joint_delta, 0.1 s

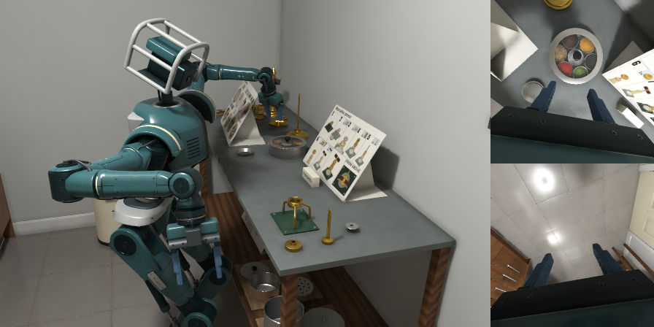R joints 67 111 -59 107 -96 85 -111, 300 -609 1002, 18 -28 -94, 94 34 7, 76. L joints 41 113 -40 107 -88 78 59, 328 580 1005, 18 25 -95, 82 -57 1, 60. Torso joints 341. Base. Camera 545 -1384 1621, -16 90 -40, 98 18 0

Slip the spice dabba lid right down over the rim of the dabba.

done
